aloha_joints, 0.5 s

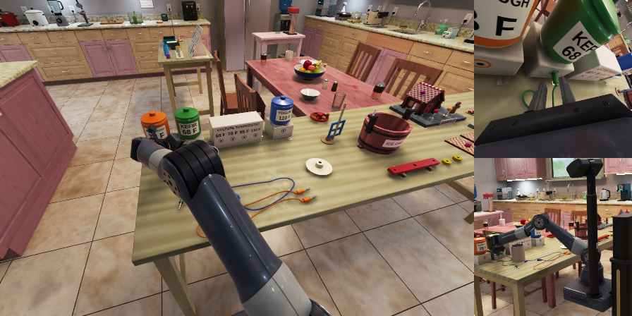R joints -29 60 47 -62 62 31, 745 178 72, 66 -53 -53, 8 -66 75, 27. Torso joints 393. Base. Head -14 40. Camera 24 134 588, 74 -19 -64, -24 -97 0
[-0.501, 1.039, 0.824, -1.079, 1.085, 0.537, 0.25, 0.393, 0.000, 0.000, 0.000, -0.246, 0.694]

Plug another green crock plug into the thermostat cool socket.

[-0.478, 0.801, 1.177, -1.026, 0.710, 0.415, 0.25, 0.393, 0.000, 0.000, 0.000, -0.249, 0.694]
